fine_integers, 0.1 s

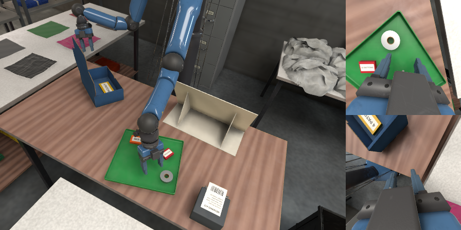R 479 -242 130, -1 34 -94, 88 -45 -17, 40. L 493 659 61, -1 27 -96, 100 2 0, 64. Base. Camera 760 1061 863, -45 -55 -70, -84 52 12
47875,-24229,13035,-24370,-14391,-2447,4015,49268,65870,6120,-20555,-20878,-2855,6432,0,0,0

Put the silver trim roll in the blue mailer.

47906,-24244,13002,-24372,-14393,-2442,4015,45305,69918,5678,-20463,-20789,-3043,6432,-10,-13,-3
